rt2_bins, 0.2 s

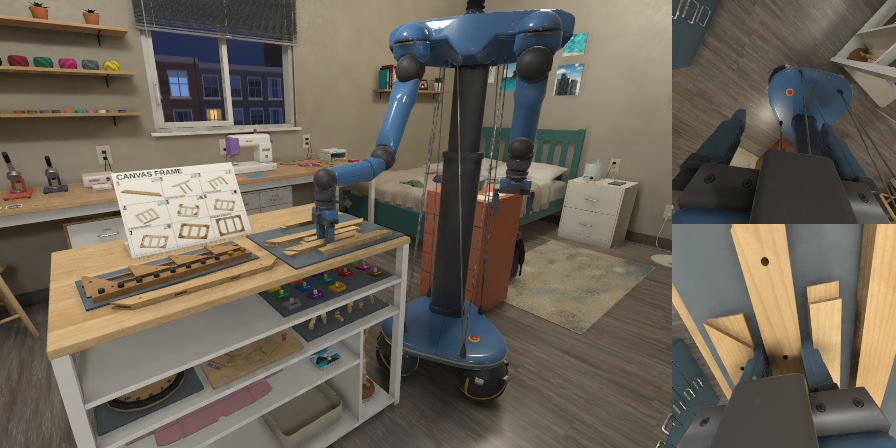R 526 -383 21, 1 0 -100, -48 -88 0, 43. L 236 206 115, 0 0 -100, 0 -100 0, 94. Base. Camera 1578 124 472, -87 -38 -31, -40 92 -1

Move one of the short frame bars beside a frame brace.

0 128 128 128 128 128 128 248 128 128 128 128 128 128 0 128 128 128
